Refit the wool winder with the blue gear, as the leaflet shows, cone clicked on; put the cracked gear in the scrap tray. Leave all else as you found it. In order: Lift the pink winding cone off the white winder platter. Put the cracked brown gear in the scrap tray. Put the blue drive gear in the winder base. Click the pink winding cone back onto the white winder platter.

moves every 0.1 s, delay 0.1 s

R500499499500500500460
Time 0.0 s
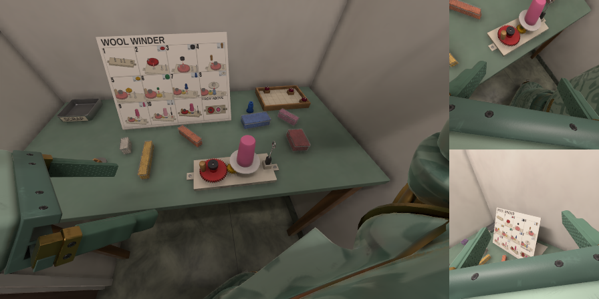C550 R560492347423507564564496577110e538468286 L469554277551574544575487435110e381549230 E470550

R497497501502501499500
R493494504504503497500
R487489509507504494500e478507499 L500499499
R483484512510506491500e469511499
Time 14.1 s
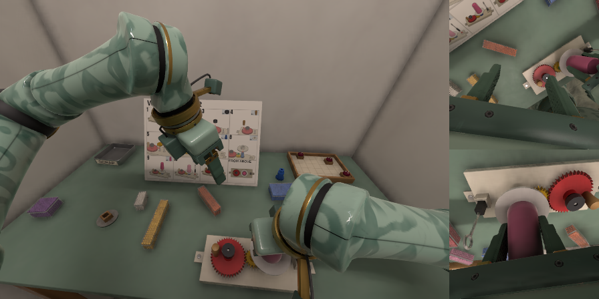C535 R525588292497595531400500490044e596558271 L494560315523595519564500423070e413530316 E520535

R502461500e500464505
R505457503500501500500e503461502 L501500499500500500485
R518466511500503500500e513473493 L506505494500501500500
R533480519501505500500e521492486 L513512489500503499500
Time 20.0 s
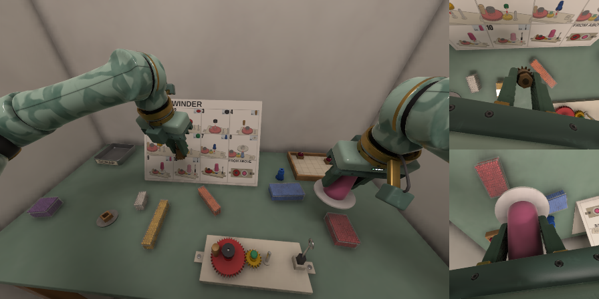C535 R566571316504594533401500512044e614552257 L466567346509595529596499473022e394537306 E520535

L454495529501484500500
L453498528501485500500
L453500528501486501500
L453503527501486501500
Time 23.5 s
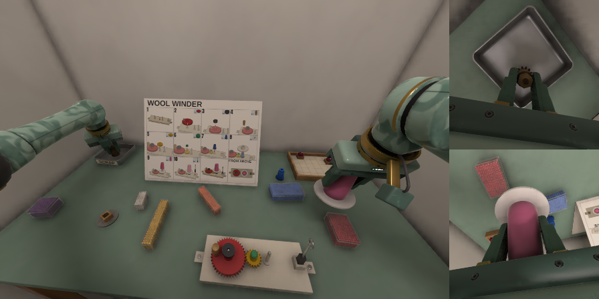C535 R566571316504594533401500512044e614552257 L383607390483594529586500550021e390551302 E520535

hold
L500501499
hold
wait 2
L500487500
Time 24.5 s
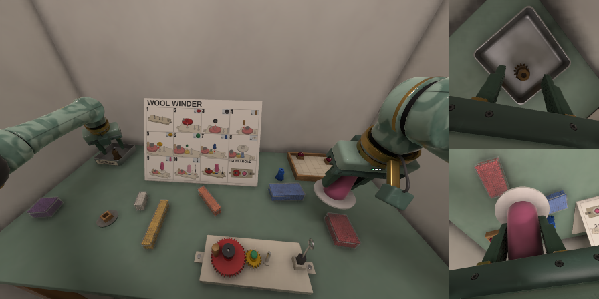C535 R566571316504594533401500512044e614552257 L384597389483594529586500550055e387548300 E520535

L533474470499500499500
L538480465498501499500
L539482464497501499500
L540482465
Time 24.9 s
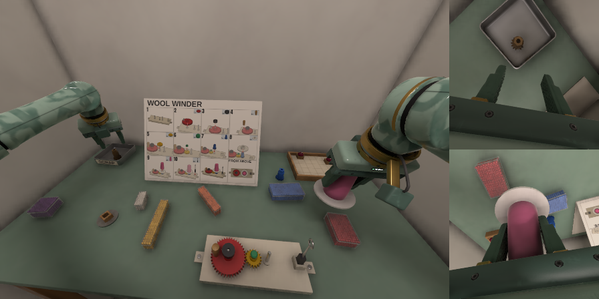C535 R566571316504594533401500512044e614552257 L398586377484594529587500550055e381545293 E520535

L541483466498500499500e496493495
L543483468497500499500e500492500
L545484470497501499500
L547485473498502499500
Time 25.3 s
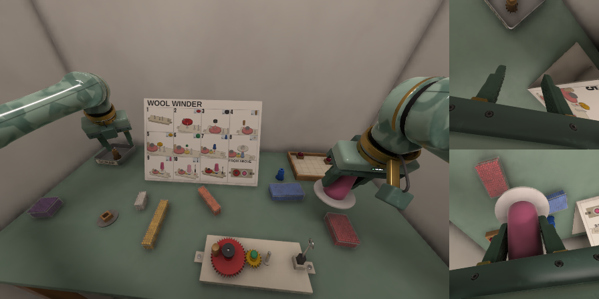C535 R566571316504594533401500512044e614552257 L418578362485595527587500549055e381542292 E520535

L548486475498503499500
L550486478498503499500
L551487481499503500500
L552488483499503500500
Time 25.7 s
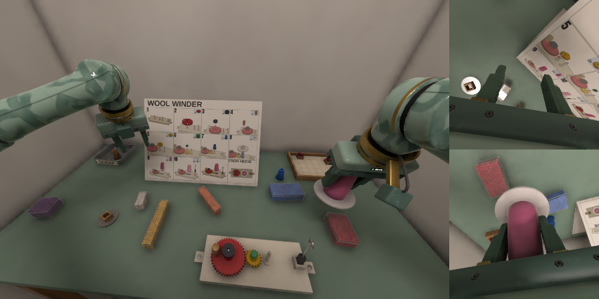C535 R566571316504594533401500512044e614552257 L437572354486595527589500546055e388539300 E520535

L553489485499503500500
L553491487499503500500
L553492489499503500500
L554493492500504499500
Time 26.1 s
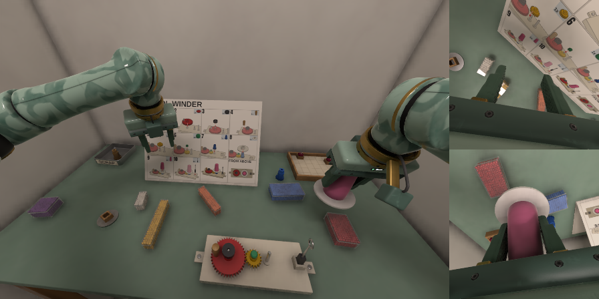C535 R566571316504594533401500512044e614552257 L460568348487595527591500542055e402533311 E520535

L554495494501505499500
L554497496501505500500
L554499499501505500500
L555502501501505500500
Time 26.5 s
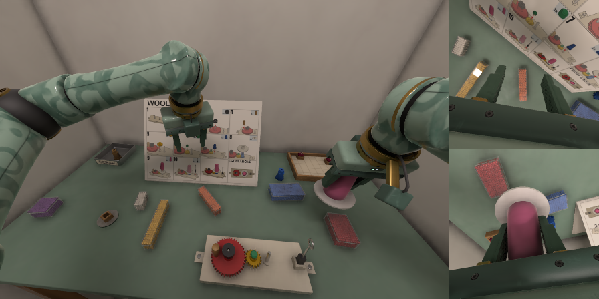C535 R566571316504594533401500512044e614552257 L483566346488595529593501536055e422529319 E520535

L555504503502505500500
L554507506502505499500
L553510508502505499500
L552515510502506500500
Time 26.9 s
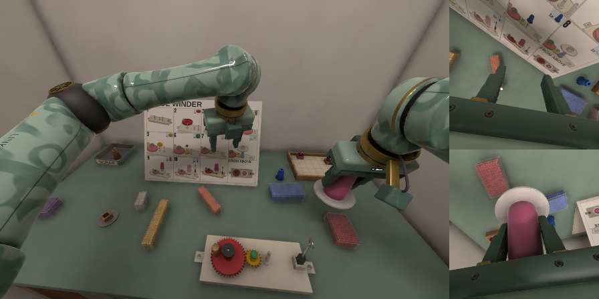C535 R566571316504594533401500512044e614552257 L510569349490594532596501528055e444530323 E520535

L551518512503506500500
L548522514503506499500
L546525517503506499500
L544528519503506499500
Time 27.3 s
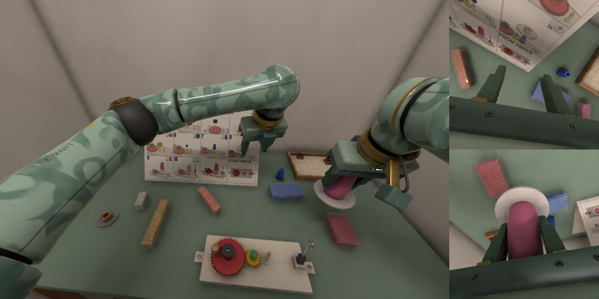C535 R566571316504594533401500512044e614552257 L528577354492594534598501521055e465540321 E520535

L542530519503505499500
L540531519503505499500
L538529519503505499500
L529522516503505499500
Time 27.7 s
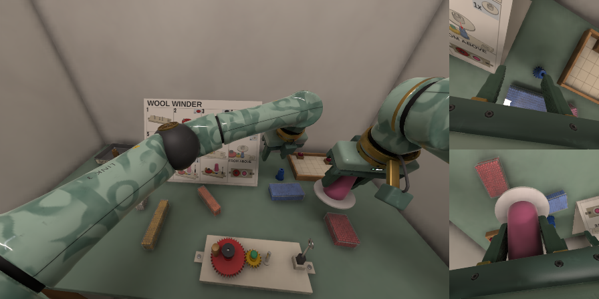C535 R566571316504594533401500512044e614552257 L547590361494593537599501514055e486547312 E520535

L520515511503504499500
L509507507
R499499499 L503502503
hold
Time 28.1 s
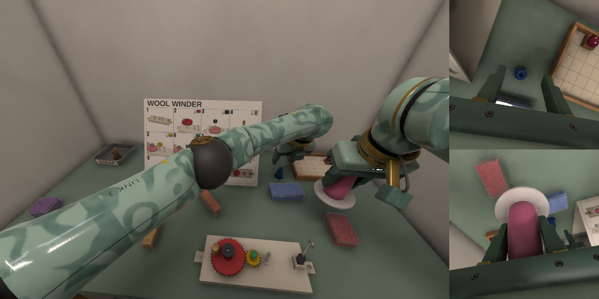C535 R566571316504594533401500512044e614552257 L554595365496592539599500510055e494547305 E520535

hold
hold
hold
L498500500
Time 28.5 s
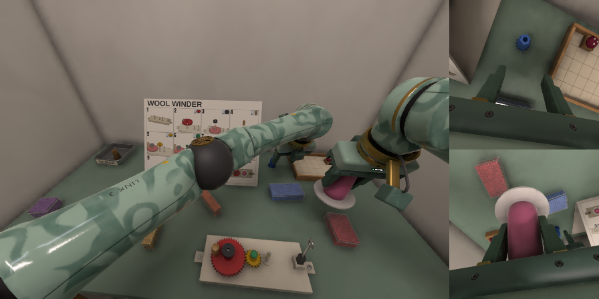C535 R566571316504594533401500512044e614552257 L554596365496592539600500510055e494547306 E520535

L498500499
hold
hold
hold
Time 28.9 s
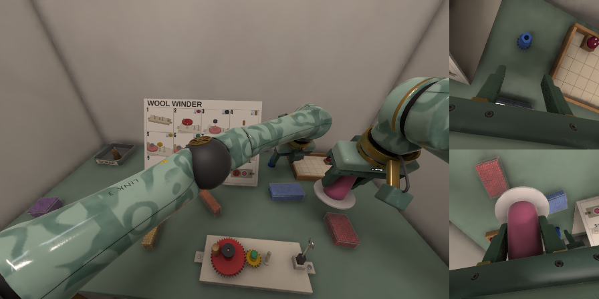C535 R566571316504594533401500512044e614552257 L553596365496592539600500510055e493548306 E520535

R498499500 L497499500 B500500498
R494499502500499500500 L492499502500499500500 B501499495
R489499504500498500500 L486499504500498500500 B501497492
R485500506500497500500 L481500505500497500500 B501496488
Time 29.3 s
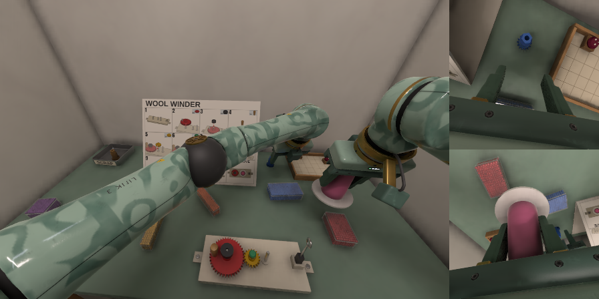C535 R563571317503594533401500511044e613552259 L550596366496592539599500511055e489548309 E520535

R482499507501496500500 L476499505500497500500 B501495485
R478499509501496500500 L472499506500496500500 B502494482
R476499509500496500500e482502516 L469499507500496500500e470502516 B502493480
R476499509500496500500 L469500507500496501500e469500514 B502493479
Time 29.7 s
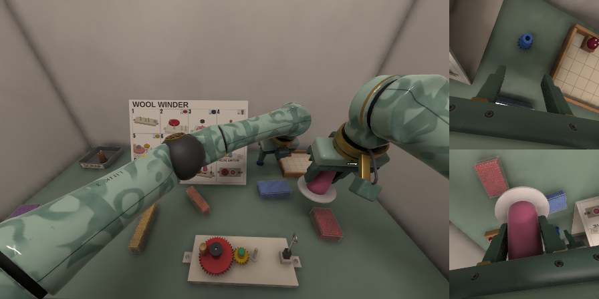C535 R554571321502594533400500505044e606552265 L539596369494592539599499517055e476551316 E520535

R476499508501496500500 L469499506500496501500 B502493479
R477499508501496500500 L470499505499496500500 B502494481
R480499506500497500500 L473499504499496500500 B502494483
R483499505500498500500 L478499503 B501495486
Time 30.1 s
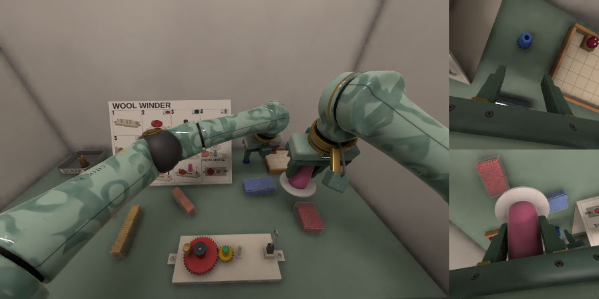C535 R544571324500594533400500499044e598552270 L525595371491592539597500523055e463551321 E520535

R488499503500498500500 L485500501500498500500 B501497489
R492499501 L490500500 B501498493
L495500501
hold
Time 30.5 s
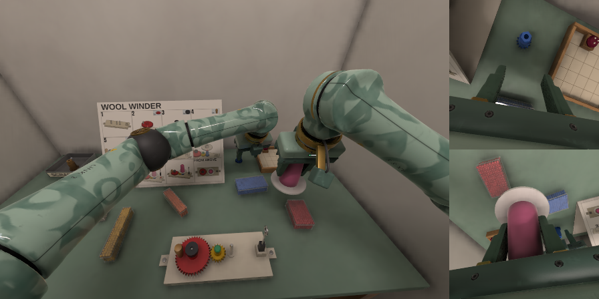C535 R541571325499594533400500498044e596551271 L522596372491592539597500524055e460551322 E520535

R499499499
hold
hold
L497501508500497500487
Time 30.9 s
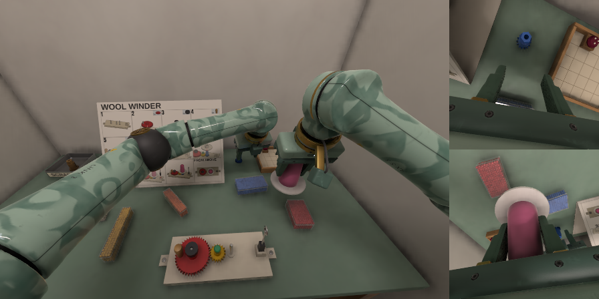C535 R541571325499594533400500498044e596551272 L522596372491592539597500524055e460551322 E520535

L493503518501493500500
L491505526502489501500
L490508531502488501500
L491512527501489500500
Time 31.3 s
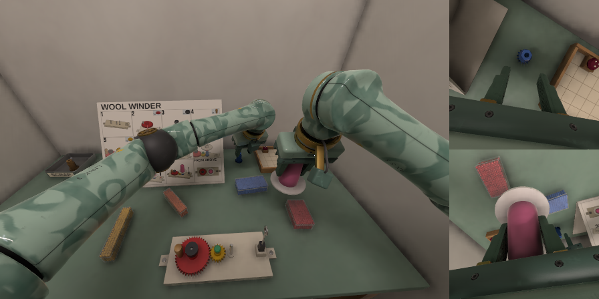C535 R541571325499594533400500498044e596551272 L518598382484591538593500538042e467551320 E520535

L492515520502492500500
L496518511502496500500
L499519504
L500516500
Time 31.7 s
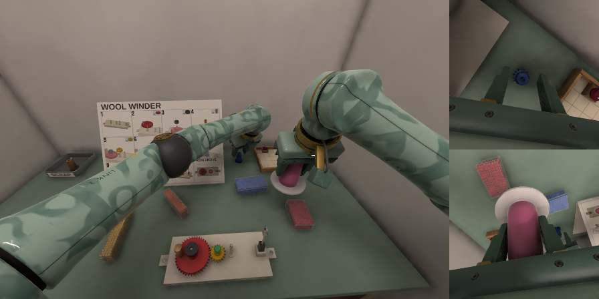C535 R541571325499594533400500498044e596551272 L516606388481591538590500544042e473553317 E520535

L499511500
hold
L500501499
hold
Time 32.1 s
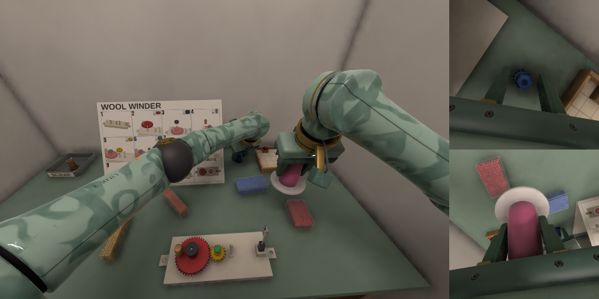C535 R541571325499594533400500498044e596551272 L516609388481591538590500544042e473555317 E520535

L500500500500499500460
L500499500500499500460
L500499499500500500460
L500499499500500500490
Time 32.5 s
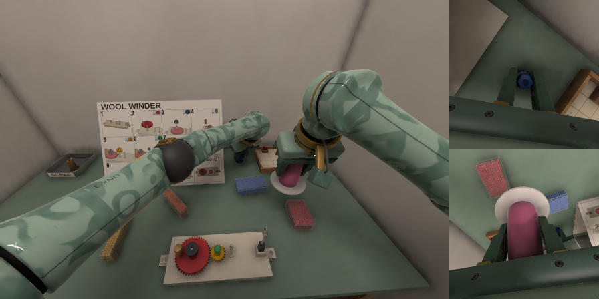C535 R541571325499594533400500498044e596551272 L516609388481591538589500545021e474555317 E520535

L500499499500500500490
L500499499500500500490
hold
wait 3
L500487500
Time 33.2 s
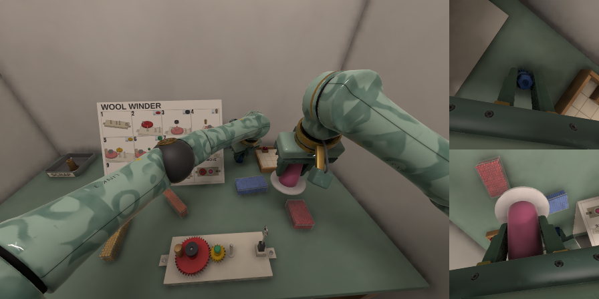C535 R541571325499594533400500498044e596551272 L516609388481591538589500545021e474555317 E520535

L500474500
L500460499
L499454497500501500500
L498461491500506500500
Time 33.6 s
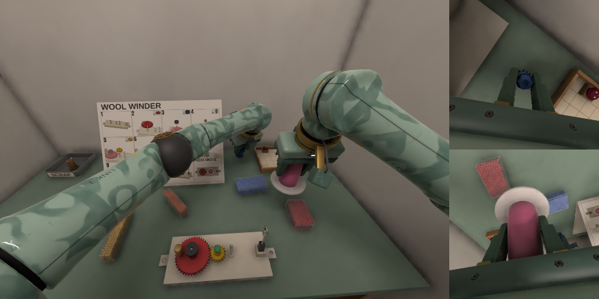C535 R541571325499594533400500498044e596551272 L516597388481591538589500545021e472548318 E520535

L496475484500512500500e467493512
L494487479500515500500
L494494475499517500500
L493498474499518501500
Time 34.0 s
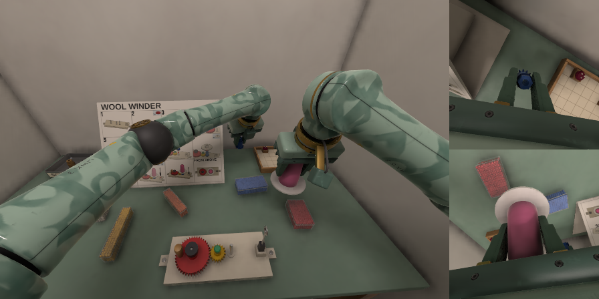C535 R541571325499594533400500498044e596551272 L515587381489590542596499528021e456548323 E520535

L493498473499519501500
L493499473499519500500
L493499473499518500500
L492499472500518500500
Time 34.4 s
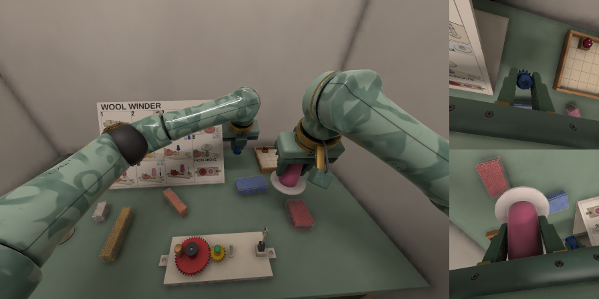C535 R541571325499594533400500498044e596551272 L512586369501590543600500498021e442550324 E520535

L492499471500519501500
L492499471499519501500
L492499472499519500500
L492500471499519500500
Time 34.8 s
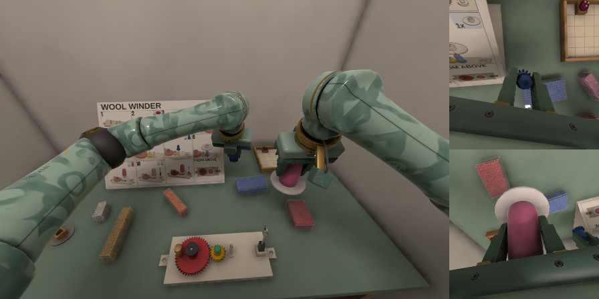C535 R541571325499594533400500498044e596551272 L508585357513590541595500470021e431552322 E520535

L492500471499518500500
L493500471500518501500
L493500470500519501500
L493500470499519500500
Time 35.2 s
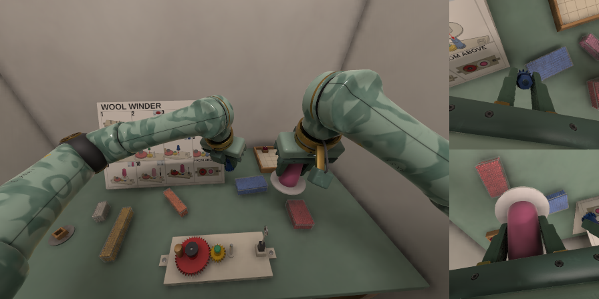C535 R541571325499594533400500498044e596551272 L506585346522590537586501448021e422554320 E520535

L493500470499519500500
L494500469499519500500
L495501469500519500500
L495501469500519500500
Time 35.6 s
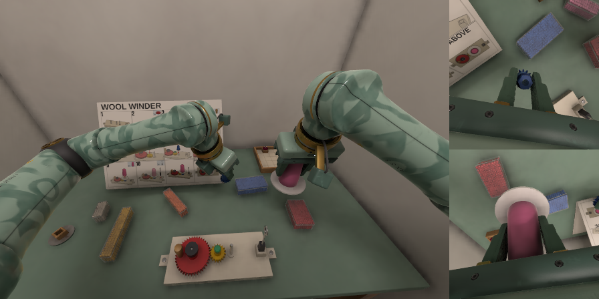C535 R541571325499594533400500498044e596551272 L503585334531590529568500427021e415556317 E520535

L495500469499519501500
L496500468499518500500
L497501468499518500500
L497501468500519500500
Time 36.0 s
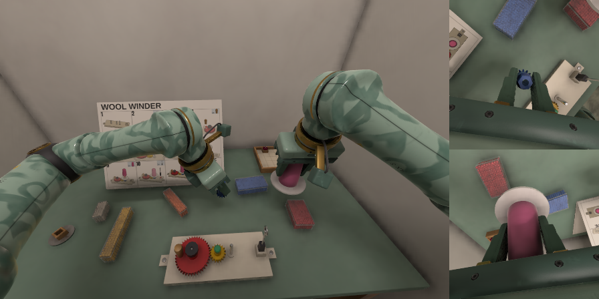C535 R541571325499594533400500498044e596551272 L501585321538590520546501411021e411558315 E520535

L498501468500519500500
L499503468500518500500
L499505468499518500500
L500507469499518500500
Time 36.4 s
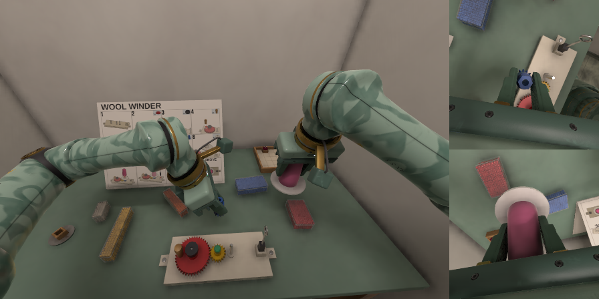C535 R541571325499594533400500498044e596551272 L500586307542591509519501402021e409560314 E520535

L500508471500517500500
L501507477500513500500
L501504484500509500500
L500502491499505500500
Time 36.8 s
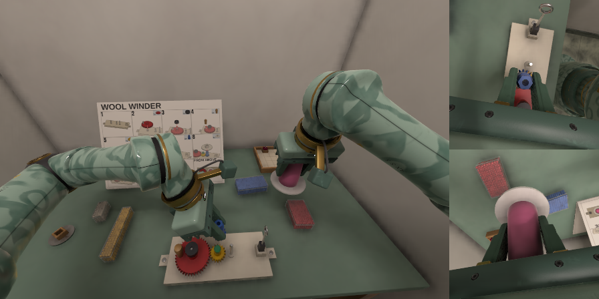C535 R541571325499594533400500498044e596551272 L501589296542591499496501400021e411563314 E520535

hold
hold
hold
L509500499
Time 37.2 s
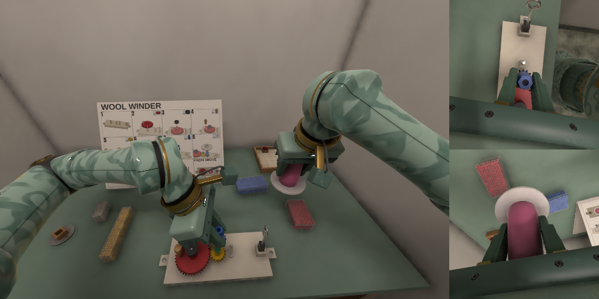C535 R541571325499594533400500498044e596551272 L501590295542590497494500400021e410563314 E520535

L516502499
L517504500e520508506
L512505500e515509503
L506506500e507508500
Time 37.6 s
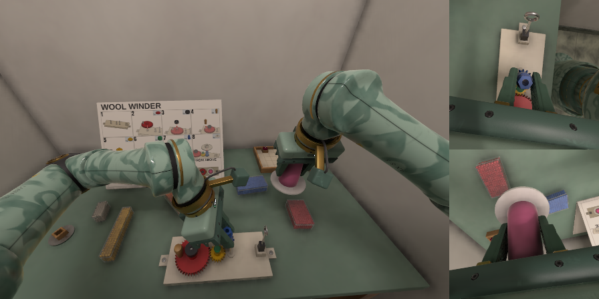C535 R541571325499594533400500498044e596551272 L507591295542591497494500400021e418566316 E520535

L502507499
L500508499
L500509499
L500513500
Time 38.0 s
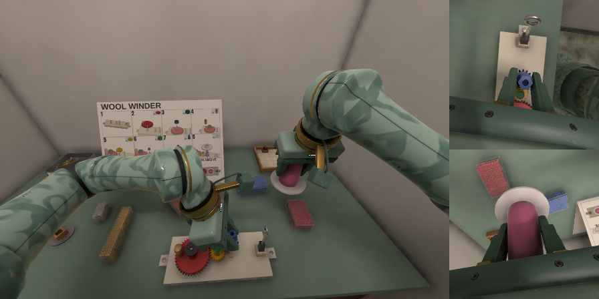C535 R541571325499594533400500498044e596551272 L508594295542591497494500400021e418569315 E520535

L500517500
L500516501
L500515500
L500513500
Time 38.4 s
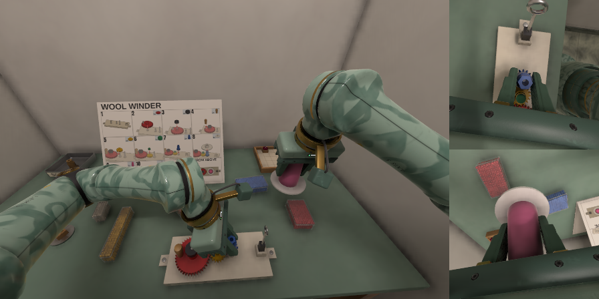C535 R541571325499594533400500498044e596551272 L507601295542591497494500400021e417574312 E520535

L500511501
L500506501
hold
hold
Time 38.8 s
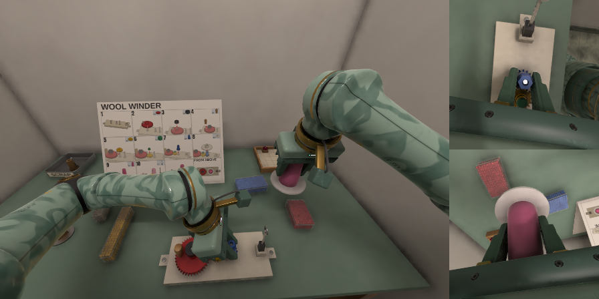C535 R541571325499594533400500498044e596551272 L507605295542590497494500400021e416576311 E520535

L500500500501500500519
hold
L500500499500500500500
L500497499
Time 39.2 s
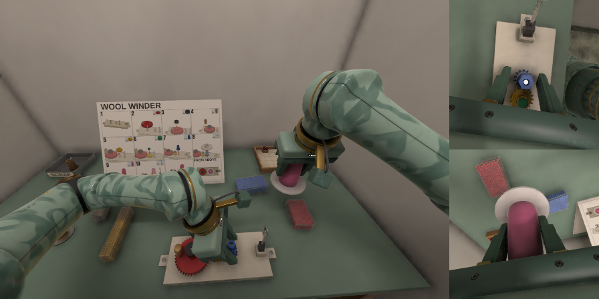C535 R541571325499594533400500498044e596551272 L507605294542591498494500400040e416576311 E520535

L500487499
L499476499500500500530
L495465501500499501500
R499499498 L489459505500496501500
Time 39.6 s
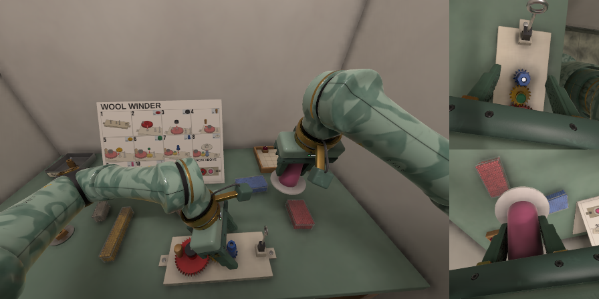C535 R541571325499594533400500498044e596551272 L507595295542591498495500400070e417569315 E520535

R494497491 L478463511500490502500
R487496483 L467471515499485503500
R480494475 L461476518499483503500
R475493468e497482502 L459477520499482503500
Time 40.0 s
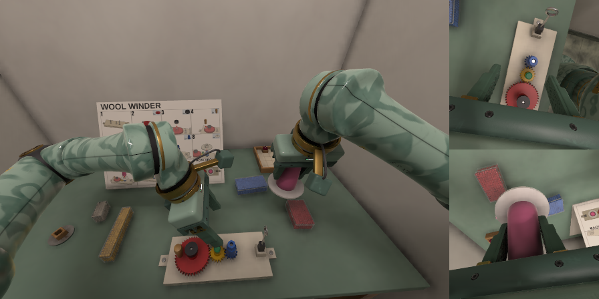C535 R536570319500594534400500498044e596547272 L494582301539592505514500401070e405554313 E520535

R472494463499496500500e495484503 L458478520499482503500
R471496462498492500500e493485504 L458478520499482503500
R471498463498489500500e490489505 L460479519499482504500
R473498466497488500500e489493506 L463480518499483504500
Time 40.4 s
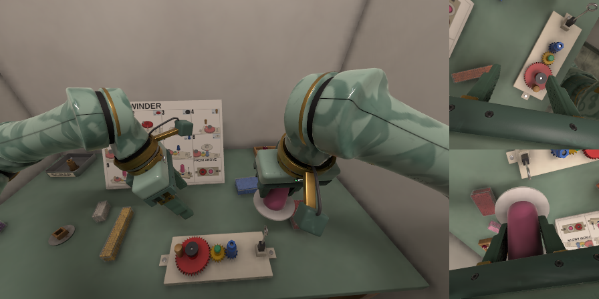C535 R524568303496594533401501488044e593541274 L477573310533594514540499408070e390545302 E520535

R479499473497489500500 L470484514499487503500
R485499482498492500500 L479489510499491502500
R492500490 L489495505500495501500
hold
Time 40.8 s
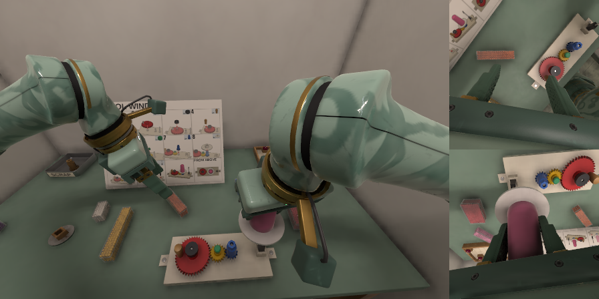C535 R517568294493595530403500476044e590539275 L467568314528594517552500415070e384542296 E520535

L500500500
hold
R498499500
R488500500
